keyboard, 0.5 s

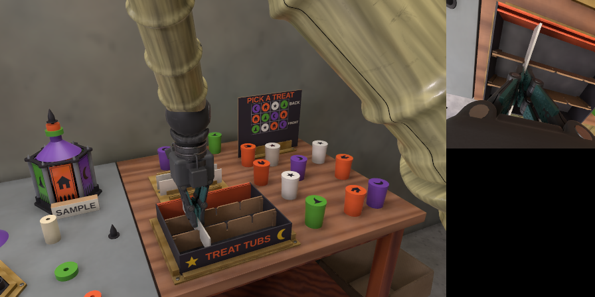R -68 432 630, 0 100 0, 92 0 39, 2. Base. Camera 1302, -1 40 92, 100 1 0

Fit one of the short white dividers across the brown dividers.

> f18 x2
